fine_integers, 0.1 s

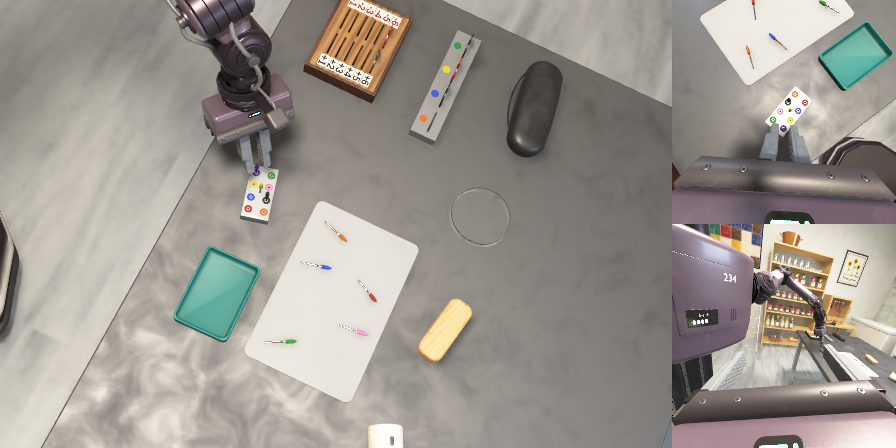R 364 -50 279, -49 87 -7, 83 49 27, 110. L 344 606 49, 39 0 -92, -2 -100 0, 14. Camera 838 281 1388, -25 27 -93, 45 89 13
36400,-4955,27897,-6640,-16082,-9952,11000,34377,60610,4946,-30771,326,-6293,1366

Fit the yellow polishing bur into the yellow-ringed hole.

36368,-4975,27921,-6629,-16086,-9968,11000,34465,60582,6364,-30775,345,-6296,1366
